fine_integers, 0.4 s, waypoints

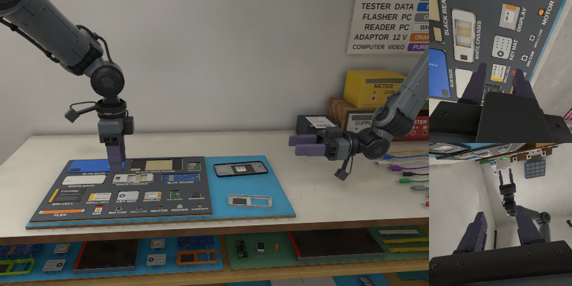R 126 -101 134, 37 93 0, -93 37 -1, 47. L 270 337 114, 0 -1 -100, -93 37 0, 46. Base. Camera -499 472 499, 81 -42 -40, -46 -89 1
12557,-10113,13358,-9278,13614,9175,4744,26968,33673,11424,17582,-25961,134,4563,0,0,0

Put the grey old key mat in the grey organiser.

done
